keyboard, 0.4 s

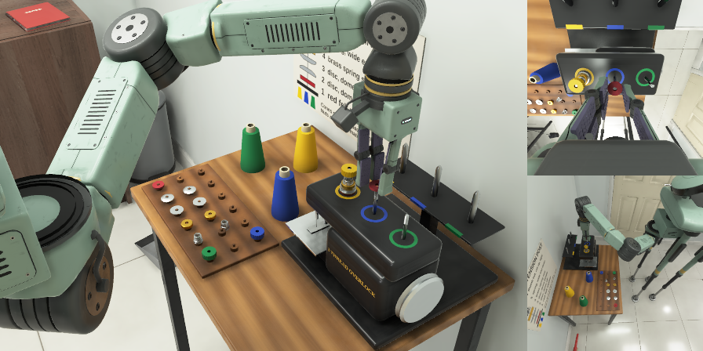R 155 500 664, 0 100 0, 51 0 -86, 23. Base. Camera 715, -2 59 80, 100 3 0

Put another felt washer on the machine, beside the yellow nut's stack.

> a1 f5 x6
